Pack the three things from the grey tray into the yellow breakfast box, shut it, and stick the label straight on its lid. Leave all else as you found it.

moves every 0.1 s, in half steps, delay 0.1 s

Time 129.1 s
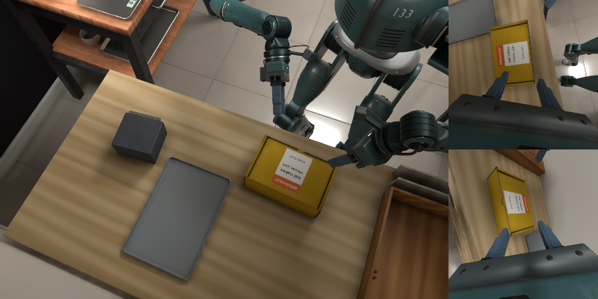C566 R535714373503552415474418449060e494715477 L568710342455588515570524568060e664690330

done
